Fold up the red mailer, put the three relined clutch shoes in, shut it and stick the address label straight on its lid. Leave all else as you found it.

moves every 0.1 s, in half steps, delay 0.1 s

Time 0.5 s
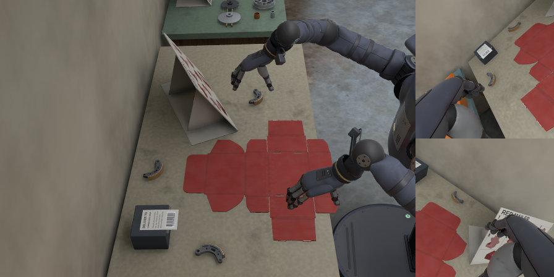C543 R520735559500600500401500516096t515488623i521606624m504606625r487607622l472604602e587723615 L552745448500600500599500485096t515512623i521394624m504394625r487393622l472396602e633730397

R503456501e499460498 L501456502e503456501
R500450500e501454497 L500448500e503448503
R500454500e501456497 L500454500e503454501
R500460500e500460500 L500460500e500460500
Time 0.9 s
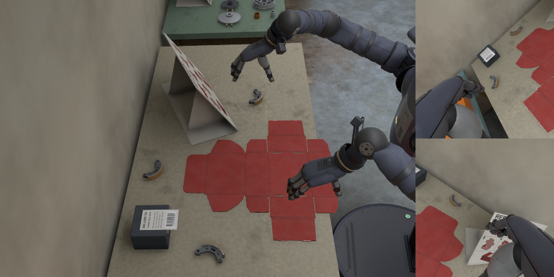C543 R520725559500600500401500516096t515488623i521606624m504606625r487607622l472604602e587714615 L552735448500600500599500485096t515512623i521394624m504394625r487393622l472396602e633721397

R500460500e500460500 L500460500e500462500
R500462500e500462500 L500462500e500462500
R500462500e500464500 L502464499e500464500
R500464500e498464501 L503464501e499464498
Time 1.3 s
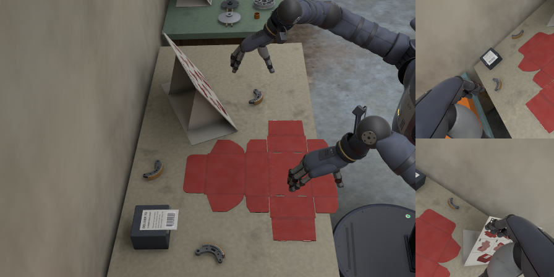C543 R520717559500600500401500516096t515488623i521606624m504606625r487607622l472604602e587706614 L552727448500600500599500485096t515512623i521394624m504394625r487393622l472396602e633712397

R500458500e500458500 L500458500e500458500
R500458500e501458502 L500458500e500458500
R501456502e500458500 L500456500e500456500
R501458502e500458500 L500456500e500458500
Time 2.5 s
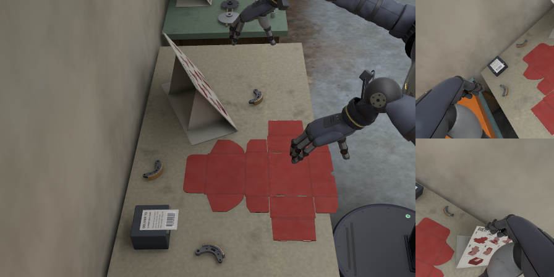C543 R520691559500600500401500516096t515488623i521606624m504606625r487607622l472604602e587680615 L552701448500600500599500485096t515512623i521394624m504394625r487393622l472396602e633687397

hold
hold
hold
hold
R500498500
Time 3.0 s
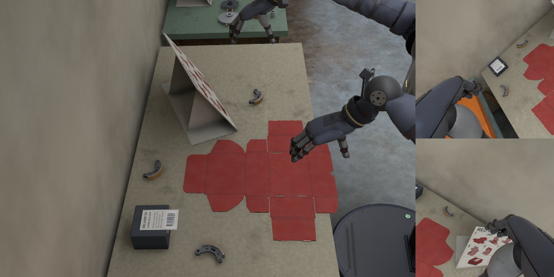C543 R520691559500600500401500516096t515488623i521606624m504606625r487607622l472604602e587678615 L552701448500600500599500485096t515512623i521394624m504394625r487393622l472396602e633686397

B498500495
B493500482
L501498502 B487500465
R507498506 L504496505 B482501450
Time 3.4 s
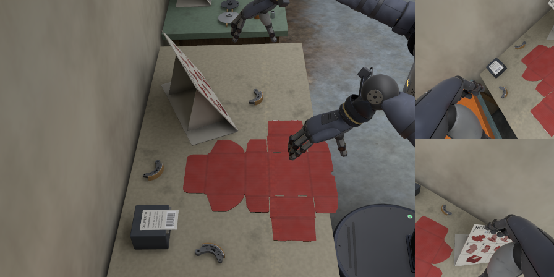C543 R522691563500600500402500519096t515488623i521606624m504606625r487607622l472604602e590678616 L551701451500600500598500481096t515512623i521394624m504394625r487393622l472396602e631686397

R508496508 B478501439
L504496505 B476502432
L501498502 B474502430
B475502432
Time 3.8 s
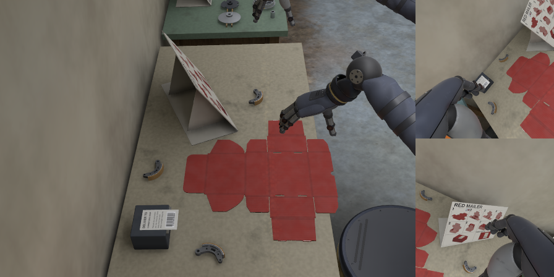C543 R542691589500600500407500537096t515488623i521606624m504606625r487607622l472604602e615678627 L548700473500600500593500463096t515512623i521394624m504394625r487393622l472396602e618685404

B477501438
B480501447
B485501459
B491500474
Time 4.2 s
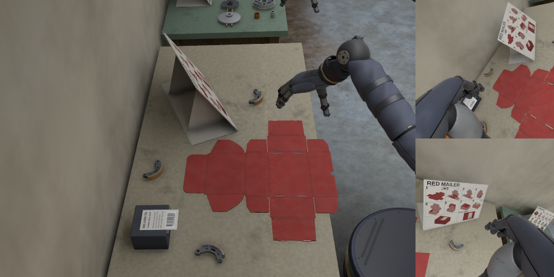C543 R563691607500600500415500553096t515488623i521606624m504606625r487607622l472604602e644678633 L550700492500600500585500448096t515512623i521394624m504394625r487393622l472396602e605685413

R495502498 L497502497
B500500508
L497502497 B501500524
R498500495 L500500496 B501500539
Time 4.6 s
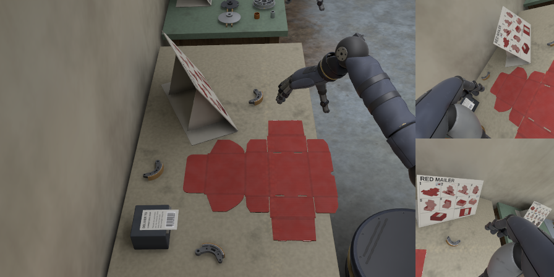C543 R565691608500600499416500554096t515488623i521606624m504606625r487607622l472604602e650678633 L550701494500600500584500446096t515512623i521394624m504394625r487393622l472396602e603685415

B502500551
B503500561
R499498498 L500500496 B503500569
R497500499 B503501573
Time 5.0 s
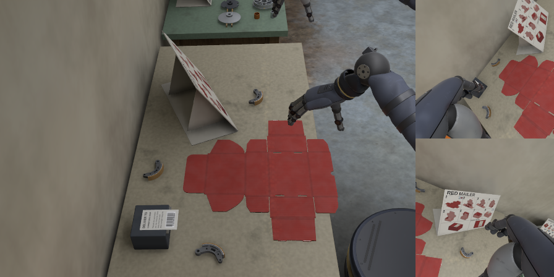C543 R552691587500600500408500540096t515488623i521606624m504606625r487607622l472604602e633678626 L556700472500600500592500460096t515512623i521394624m504394625r487393622l472396602e618686404

B503501573
B503501570
B502501564
B502501555
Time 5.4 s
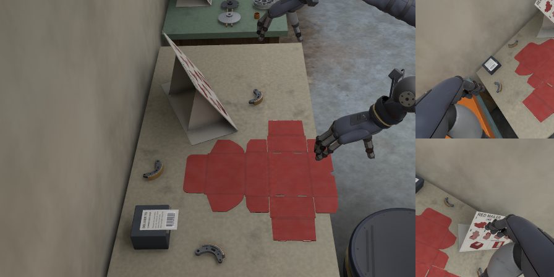C543 R540691557500600500402500519096t515488623i521606624m504606625r487607622l472604602e611678612 L568701444500600500598500481096t515512623i521394624m504394625r487393622l472396602e644686392

B502501543
L500500504 B501500529
R500500504 L498500505 B500500514
R501500508 L498498505
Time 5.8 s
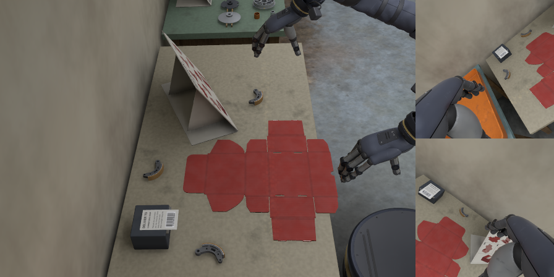C543 R536691540500600500400500508096t515488623i521606624m504606625r487607622l472604602e599678601 L577701432500600500600500493096t515512623i521394624m504394625r487393622l472396602e661686387

L500498504
hold
R499500498
hold
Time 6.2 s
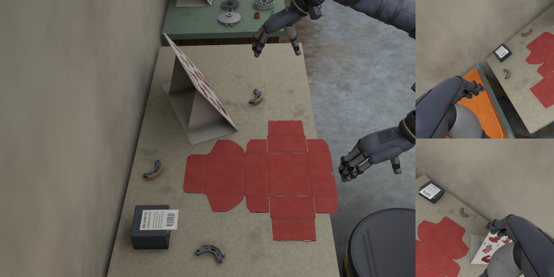C543 R536691541500600500400500507096t515488623i521606624m504606625r487607622l472604602e598678601 L577700432500600500600500493096t515512623i521394624m504394625r487393622l472396602e662685388

hold
hold
hold
hold
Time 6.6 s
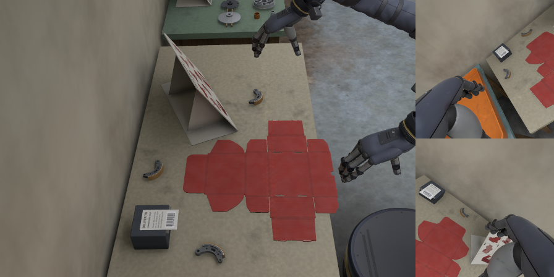C543 R536691540500600500400500507096t515488623i521606624m504606625r487607622l472604602e598678601 L577700432500600500600500493096t515512623i521394624m504394625r487393622l472396602e662685388

R500504500500498500500
R500512500499496498500
R501524502498492495500
R502534504497486493500e492532512
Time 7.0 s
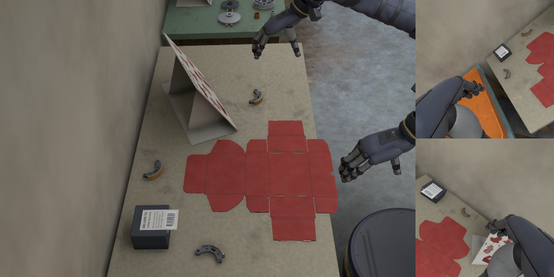C543 R536693540501600499400501505096t515488623i521606624m504606625r487607622l472604602e598679602 L577701432500600500600500493096t515512623i521394624m504394625r487393622l472396602e662685388

R502544505496482491500e489546516
R502554505496478491500e491554519
R505562507495474489500e496560526
R508568509493472490500e498570529
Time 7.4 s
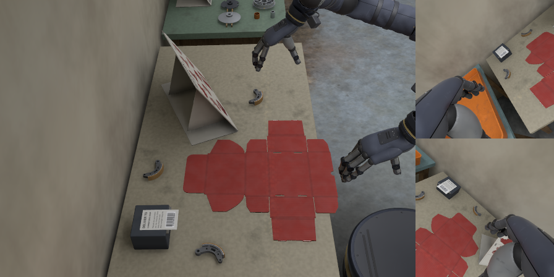C543 R537703541508600497401508491096t515488623i521606624m504606625r487607622l472604602e596688605 L577701432500600500600500493096t515512623i521394624m504394625r487393622l472396602e662685388

R510574513492470491500e501582532
R514580518490470491500e503588531
R518584521488468492500e513592536
R519584524487468495500e520592535
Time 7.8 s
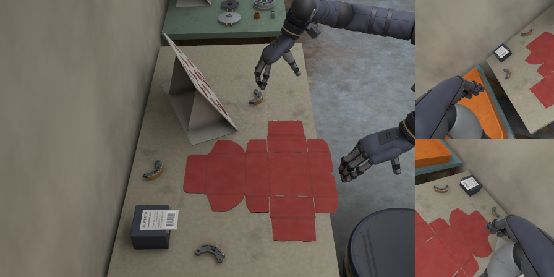C543 R540719544516599493406513468096t515488623i521606624m504606625r487607622l472604602e596704612 L577700432500600500600500493096t515512623i521394624m504394625r487393622l472396602e662686387

R524588529488470497500e529598535
R530586533487470499500e538596536
R533586536487470501500e547594536
R537584540488472503500e556590537
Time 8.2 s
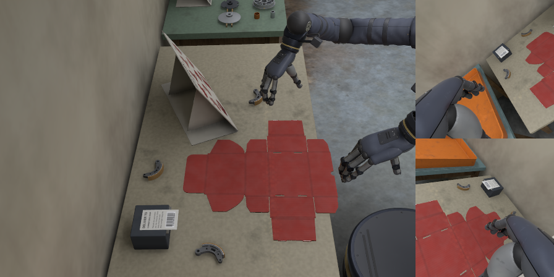C543 R546738550519597488416510446096t515488623i521606624m504606625r487607622l472604602e602725620 L577700432500600500600500493096t515512623i521394624m504394625r487393622l472396602e662685388

R541584543490476507500e564586535
R543578544491478508500e570578535
R546574545491480510500e575570532
R547570547494480511500e579562531
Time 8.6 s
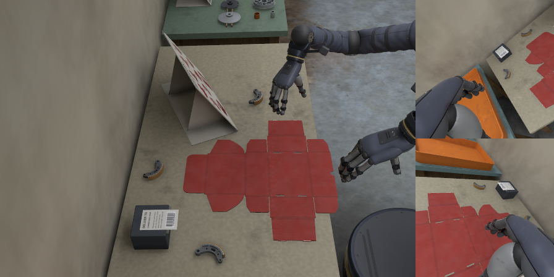C543 R554755559516597484427501432096t515488623i521606624m504606625r487607622l472604602e616743627 L577701432500600500600500493096t515512623i521394624m504394625r487393622l472396602e662685388

R549566546497482512500e578552529
R550560544499484513500e577542527
R549552542501486513500e577532525
R547546538503486512500e571524523
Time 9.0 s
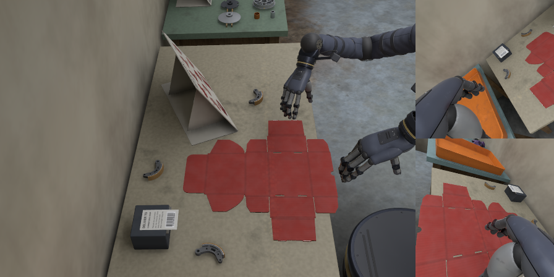C543 R564769569508598483437492423096t515488623i521606624m504606625r487607622l472604602e633755634 L577700432500600500600500493096t515512623i521394624m504394625r487393622l472396602e662685388

R546540534506486513500e566518521
R542534532506488513500e561512519
R539528529505488511500e555506515
R535522524504490509500e547504512
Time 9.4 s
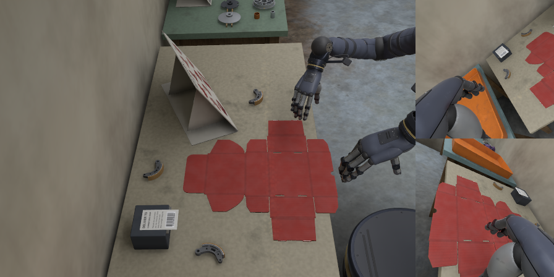C543 R574777577500599487445489417096t515488623i521606624m504606625r487607622l472604602e648759639 L577700432500600500600500493096t515512623i521394624m504394625r487393622l472396602e662685388

R529518520505492507500e538500512
R524514514504494505500e530500509
R516510511503494503500
R511508506503496503500
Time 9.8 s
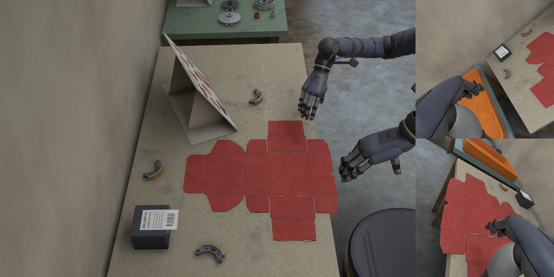C543 R579781581496599490451489414096t515488623i521606624m504606625r487607622l472604602e657760641 L577700432500600500600500493096t515512623i521394624m504394625r487393622l472396602e662685388

R506502504501498502500
hold
R500500500
hold
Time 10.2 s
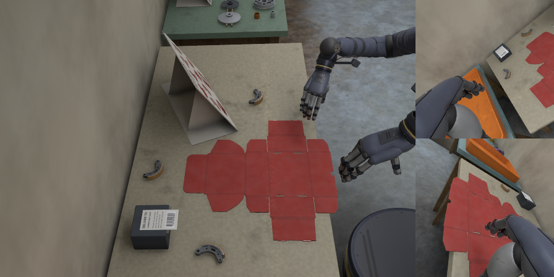C543 R580781581495599491452489413096t515488623i521606624m504606625r487607622l472604602e659759642 L577700432500600500600500493096t515512623i521394624m504394625r487393622l472396602e662685388

hold
Rm500499500
Ri498500500m500488501r500494501l500499500
Ri496500500m500457488r500467498l502482507
Ri495500500m501443464r502439474l505451500
Rm502458455r502446453l507438474
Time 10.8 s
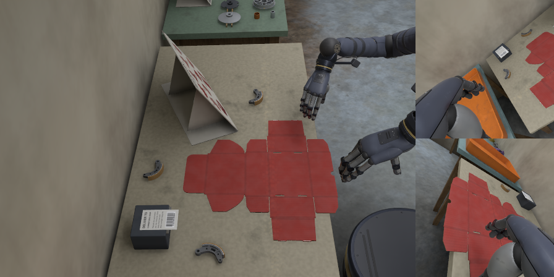C543 R580781581495599491452489413093t515488623i519605624m504587624r487594623l472599605e659759642 L577700432500600500600500493096t515512623i521394624m504394625r487393622l472396602e662685388

Ri498500500m502482467r504472453l505458452
Rm501496486r501494474l503486463
Rm500498493r500499492l500502483
Rr500500498l500501496
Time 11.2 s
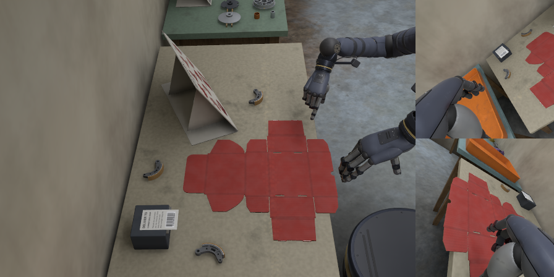C543 R580781581495599491452489413072t515488623i515605624m506544579r490540572l478538565e659759642 L577700432500600500600500493096t515512623i521394624m504394625r487393622l472396602e662685388

R500502500t500507501i500493501m500500497r500501496l501500496 L500506504500502500500
R499504498t500512501i500489501 L500518511500508500500
R498506495t500513501i500487501r500500497 L502536523500516500500
R498506495t500511497i500486491 L503556536500526500500
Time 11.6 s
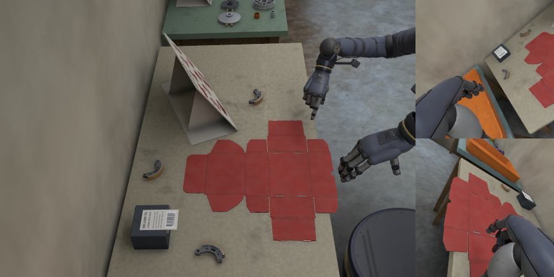C543 R580782581495599491452489413061t515495624i515598625m506544574r490540567l479539560e659759642 L578702433500600500600500490096t515512623i521394624m504394625r487393622l472396602e661687387

R498506495t500511491i500487486 L503574547500534500500
R498508495t501513483i501490484 L503586556500538500500
R495510493i500497493 L502592558500540500500e455606502
R495512493i500498496 L502592560500542500500e466592506
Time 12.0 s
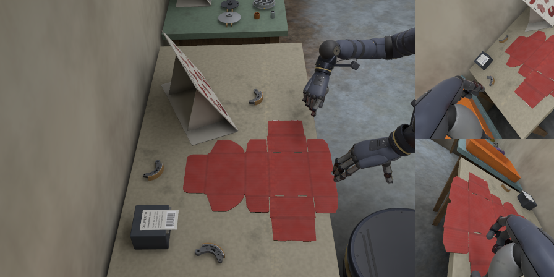C543 R580783580495599491452489413035t516511615i516580611m506544574r490540566l479539559e658760641 L578717443500600500595500468096t515512623i521394624m504394625r487393622l472396602e655703385

R496514491t499500500i500499499 L502592560500540500500
R495516489t499504501i501495498m500500498r500500498l500501499 L499588562500534500500
R494518487t500501499i500500499m500499500r500501500l500500501 L490584566500524500500
R494518487t500500498i500501500m500500501r500500501l500500501 L480578570500516500500
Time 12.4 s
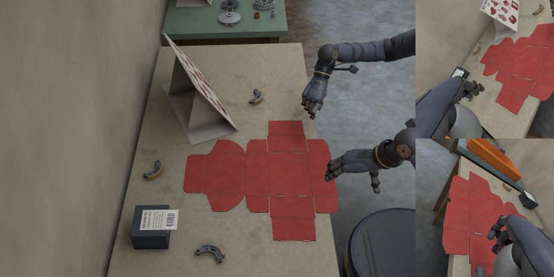C543 R579786578495599491452489413029t516516609i516577608m506544574r490540566l479539559e658762639 L578737455500600499581500442096t515512623i521394624m504394625r487393622l472396602e648718387

R494518487m500500501r500500501 L474576575502510499500
R493518488 L470574576
R494518487 L470572576501502502500
R495516489 L472570576499502503500
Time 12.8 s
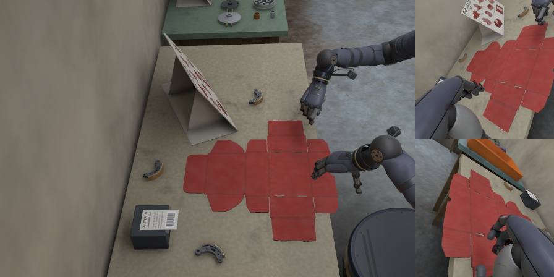C543 R577790575495599491452490413029t516516607i516578608m506543574r490540566l479539560e657764637 L573754471501600500576500435096t515512623i521394624m504394625r487393622l472396602e635736396

R495516489 L472572576500504500500
R494518487 L470572576
R494518487 L467570578501504502500
R493516490 L465564579501506502500
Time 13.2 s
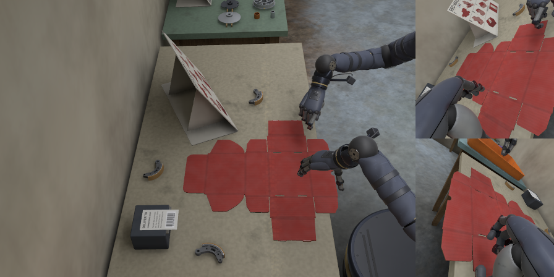C543 R576794573495599491452489413029t516516607i516578608m506543574r490540566l479539560e656766635 L567769487501600500575499434096t515512623i521394624m504394625r487393622l472396602e625750409

R496512491 L461560580500508500500
R497510493 L457556580501508502500
R498508495 L456554578501510502500
R498506495 L458548573501510502500
